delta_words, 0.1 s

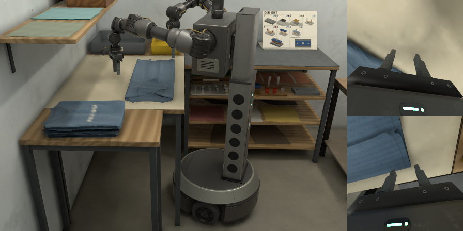R -1 750 2408, 0 100 0, 5 0 100, 50. L -345 751 2082, 0 100 0, -46 0 89, 50. Base. Camera 803, 0 45 89, 100 0 0

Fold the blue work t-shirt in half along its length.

R left 12 near 8 ccw 1 L away 4 tipaway 0 B500500485
